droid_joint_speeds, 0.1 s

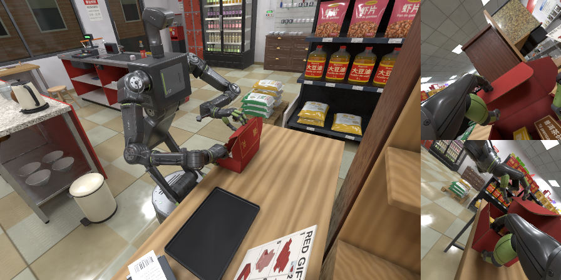R joints 23 30 -21 87 94 -75 -73, 450 -119 845, 5 43 -90, 5 90 44, 41, tips 15 18 124, 23 74 125, 6 74 125, -10 41 66, -22 39 59. L joints 50 25 -90 120 -39 -92 89, 480 21 965, 79 -3 -62, -62 0 -79, 50, tips 15 -20 124, 22 -82 124, 6 -87 124, -10 -40 64, -22 -40 58. Torso joints 435. Base. Camera 868 -758 1477, -49 67 -56, 83 56 -7

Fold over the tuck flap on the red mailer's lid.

[0.02, 0.05, 0.02, 0.16, 0.01, -0.02, 0.17, 0.58, 0.000, 0.000, 0.000, 0.000, 0.000, 0.000, 0.000, 0.000, 0.000, 0.000, 0.000, 0.000, 0.000, 0.000, 0.000, -0.07, 0.14, 0.04, 0.37, 0.00, -0.14, -0.07, 0.58, 0.000, 0.000, 0.000, -0.006, 0.016, 0.002, 0.001, 0.024, 0.002, 0.000, 0.000, 0.000, 0.000, 0.000, 0.000, 0.001, 0.000, 0.000, 0.00]
